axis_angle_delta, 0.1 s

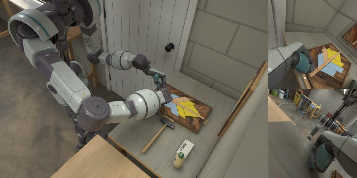R 515 -46 860, -10 -1 -100, -99 -13 10, 7, tips 24 39 133, 26 78 135, 9 55 93. L 588 198 901, 54 -60 -59, -59 -77 24, 0, tips 21 -50 153, 25 -67 155, 8 -54 91. Base. Camera 787 -750 1897, -27 63 -73, 90 43 3

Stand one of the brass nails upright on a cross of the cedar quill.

right position: -0.1 0.0 0.1; rotation: 0.01 -0.01 -1.00 3.5; thumb: -0.1 0.1 0.0; index: 0.0 -0.1 0.0; middle: 0.0 0.0 0.0
left position: 0.0 0.0 0.0; thumb: 0.0 -0.1 0.0; index: 0.1 0.3 -0.1; middle: 0.0 0.0 0.1
base: 0.0 0.0 0.0
